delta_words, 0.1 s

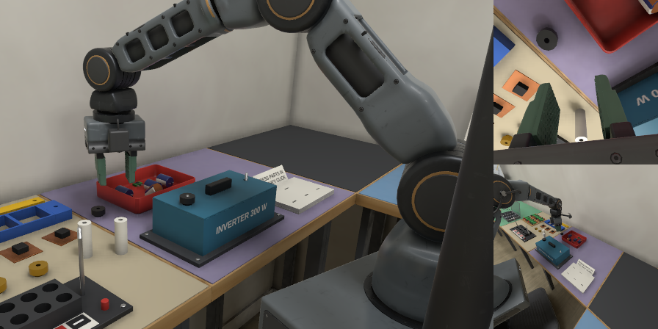R -216 286 751, 0 100 0, 91 -1 42, 38. Base. Camera 378, 2 32 95, 100 -7 0

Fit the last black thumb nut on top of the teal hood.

R left 29 down 16 away 15 ccw 21
